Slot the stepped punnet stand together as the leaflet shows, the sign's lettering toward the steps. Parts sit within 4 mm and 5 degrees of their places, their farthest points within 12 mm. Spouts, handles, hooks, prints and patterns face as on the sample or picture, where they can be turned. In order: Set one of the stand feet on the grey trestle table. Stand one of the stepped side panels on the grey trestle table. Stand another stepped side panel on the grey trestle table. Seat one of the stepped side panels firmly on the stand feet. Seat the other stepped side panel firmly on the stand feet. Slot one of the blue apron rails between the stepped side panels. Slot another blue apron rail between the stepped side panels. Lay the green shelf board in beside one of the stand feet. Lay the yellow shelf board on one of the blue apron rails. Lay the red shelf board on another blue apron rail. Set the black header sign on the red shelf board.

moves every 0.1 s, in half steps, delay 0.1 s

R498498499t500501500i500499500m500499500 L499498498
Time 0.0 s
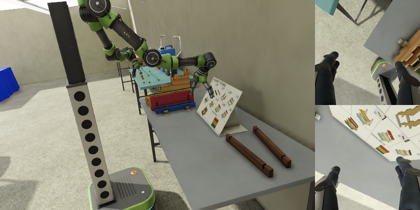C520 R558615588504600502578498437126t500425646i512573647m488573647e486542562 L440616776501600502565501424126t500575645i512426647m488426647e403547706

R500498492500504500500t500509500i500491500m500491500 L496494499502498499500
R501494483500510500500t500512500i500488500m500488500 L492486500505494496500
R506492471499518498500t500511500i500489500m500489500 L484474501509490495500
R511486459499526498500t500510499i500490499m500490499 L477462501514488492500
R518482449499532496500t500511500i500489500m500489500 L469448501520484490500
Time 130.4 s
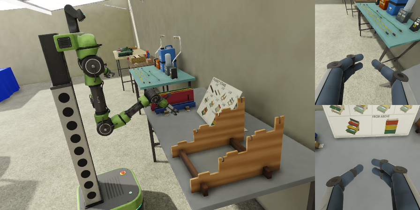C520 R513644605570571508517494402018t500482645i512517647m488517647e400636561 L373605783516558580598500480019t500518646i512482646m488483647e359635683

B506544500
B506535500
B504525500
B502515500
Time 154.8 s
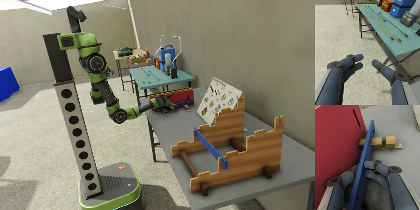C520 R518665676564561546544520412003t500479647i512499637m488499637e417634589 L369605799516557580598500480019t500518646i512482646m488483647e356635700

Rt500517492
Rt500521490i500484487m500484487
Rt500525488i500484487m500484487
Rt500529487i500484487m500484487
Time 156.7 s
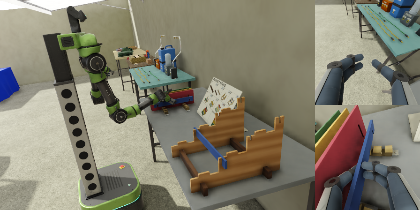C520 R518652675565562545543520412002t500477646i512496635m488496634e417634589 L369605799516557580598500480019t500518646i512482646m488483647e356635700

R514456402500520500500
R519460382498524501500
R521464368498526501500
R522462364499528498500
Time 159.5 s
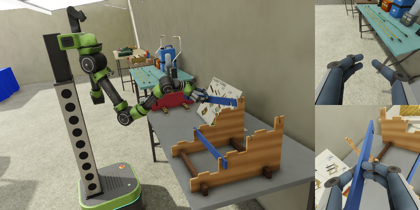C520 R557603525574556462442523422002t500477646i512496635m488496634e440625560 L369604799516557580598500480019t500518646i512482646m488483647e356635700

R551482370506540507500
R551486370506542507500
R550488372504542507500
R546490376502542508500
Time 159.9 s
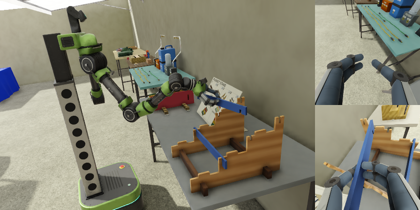C520 R565601503561561449425523438002t500477646i512496635m488496634e452616553 L369604799516557580598500480019t500518646i512482646m488483647e356635700

R540500388499540504500
R533512407496534501500
R521536437496524499500
R511552466
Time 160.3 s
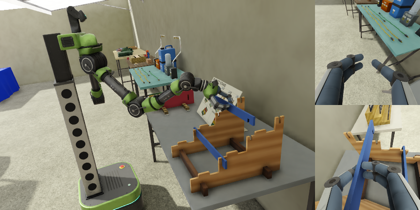C520 R571603486548562438414521454002t500477646i512496635m488496634e459608548 L369604799516557580598500480019t500518646i512482646m488483647e356635700

R503558489
R499550498
R498530501
hold
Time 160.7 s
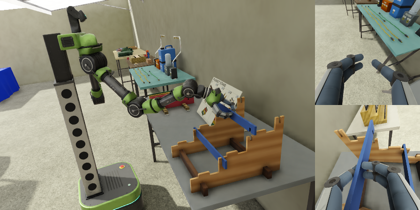C520 R572612484547561436413521456002t500477646i512496635m488496634e458610549 L369604799516557580598500480019t500518646i512482646m488483647e356635700

hold
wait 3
R497496503
hold
hold
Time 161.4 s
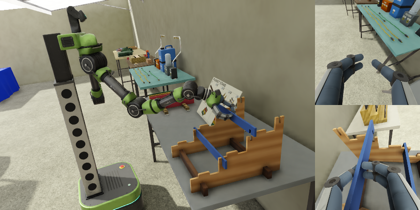C520 R572612485547561436413521456002t500477646i512496635m488496634e457610549 L369604799516557580598500480019t500518646i512482646m488483647e356635700

hold
R496500501
R496504501
R496508501
R496508499
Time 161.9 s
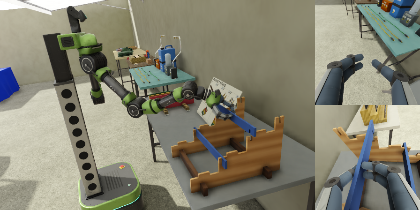C520 R572612485547561436413521456002t500477646i512496635m488496634e457610549 L369604799516557580598500480019t500518646i512482646m488483647e356635700

R498510499
R498512499
R498514501
R496514501
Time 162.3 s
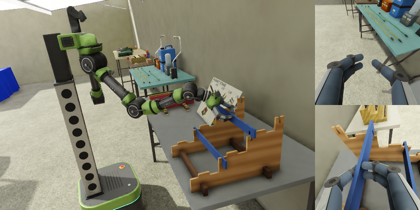C520 R572614485547561436413521456002t500477646i512496635m488496634e457611549 L369604799516557580598500480019t500518646i512482646m488483647e356635700

hold
hold
R498502501
hold
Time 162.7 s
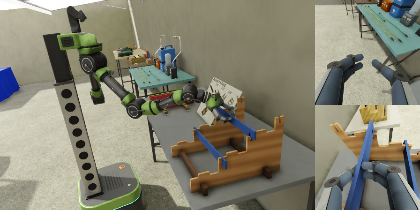C520 R572616485547561436413521456002t500477646i512496635m488496634e456611549 L369604799516557580598500480019t500518646i512482646m488483647e356635700

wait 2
R498502499
R498504499
R498510499501500502500
R498516499
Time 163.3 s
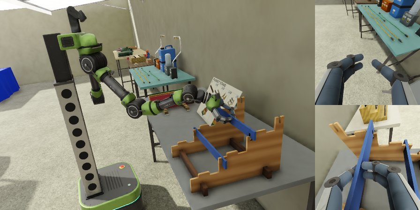C520 R572617485547561436413521456002t500477646i512496635m488496634e456611549 L369604799516557580598500480019t500518646i512482646m488483647e356635700

R498518499
R498518499
R498518499
R498518499
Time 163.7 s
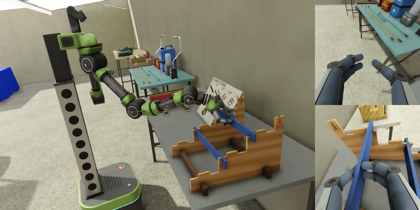C520 R572619485547561436413520456002t500477646i512496635m488496634e456612550 L369604799516557580598500480019t500518646i512482646m488483647e356635700

hold
R498510501
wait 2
R498508499501500498500
R498504499503500495500
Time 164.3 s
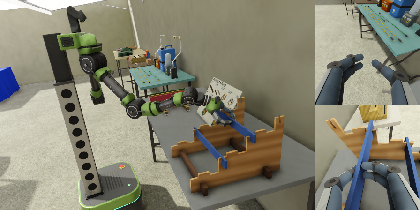C520 R572620485547561436413521456002t500477646i512496635m488496634e456612550 L369604799516557580598500480019t500518646i512482646m488483647e356635700

R499502496502500493500
R499500496502500493500
R499500496500500500500
R499498498498500507500
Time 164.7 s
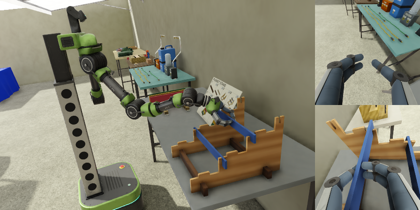C520 R572620484549560437414524456002t500477646i512496635m488496634e455613550 L369604799516557580598500480019t500518646i512482646m488483647e356635700

R500498500496500516500
R500496500496500516500
R498498501498500509500
R498498499499500498500
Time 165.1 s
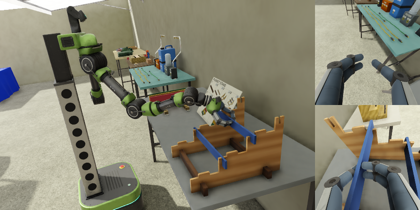C520 R572620484545562436412517455002t500477646i512496635m488496634e457611549 L369604799516557580598500480019t500518646i512482646m488483647e356635700

R498502499503502489500
R496504499502502487500
R498506499502500493500
R498506501500500500500
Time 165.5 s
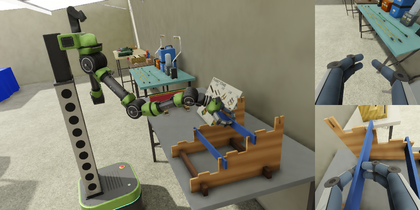C520 R572621484547561436413522456002t500477646i512496635m488496634e455612550 L369604799516557580598500480019t500518646i512482646m488483647e356635700

R498504501499500504500
R498504501
hold
hold
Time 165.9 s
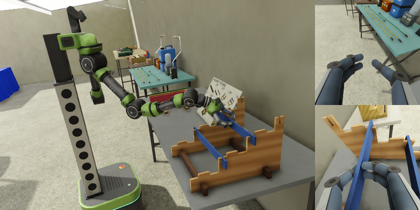C520 R572622484546561436413520456002t500477646i512496635m488496634e456612550 L369604799516557580598500480019t500518646i512482646m488483647e356635700

R498506501
R500512500
R500520500
R499522498
hold
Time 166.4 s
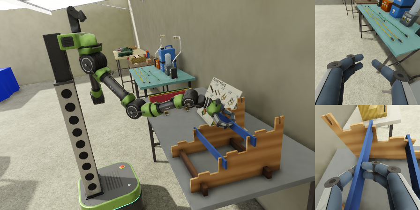C520 R572624484546561436413520456002t500477646i512496635m488496634e455612550 L369604799516557580598500480019t500518646i512482646m488483647e356635700

R498508499
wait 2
R498502501t500504500i500488491m500488491
R496498501t500501500i500496497m500496497
Rt500499500i500501500m500501500
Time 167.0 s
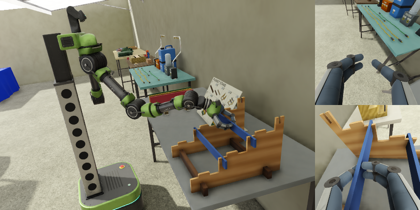C520 R572625484547561436413520456003t500475647i512495634m488495633e455612550 L369604799516557580598500480019t500518646i512482646m488483647e356635700

Rt500500499i500503501m500503501
Rt500499499i500505502m500505502
R498496501t500497500i500505502m500505502
R498496501t500494499i500517507m500517507
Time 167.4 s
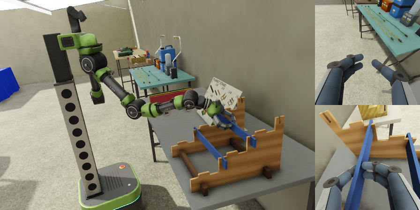C520 R572625484546561436413520456007t500474646i512498635m488498634e455612550 L369604799516557580598500480019t500518646i512482646m488483647e356635700

R499494502t500496499i500521509m500521509
R497490509t500500499i500521509m500521509
R495482518i500514505m500514506
R492474528i500509503m500509503
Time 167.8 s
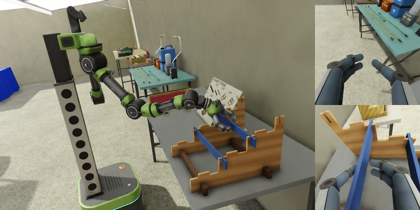C520 R572624485546561436413520456033t500471645i512521645m488521645e455613550 L369604799516557580598500480019t500518646i512482646m488483647e356635700

R489468534
R491470532t500501500i500503501m500503501
R492474528
hold
